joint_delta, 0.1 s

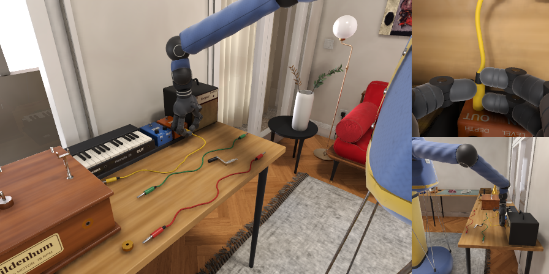R joints 83 33 -113 80 -68 -7 56, 833 -301 819, 1 -13 -99, 15 98 -13, 4, tips 0 -16 158, 15 9 161, -15 13 160. Torso joints 835. Base. Camera 172 487 1355, 52 -71 -48, -81 -59 0

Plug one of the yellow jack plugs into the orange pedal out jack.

R500500500501499501499516t500491502i500513499m500510501 B500500500
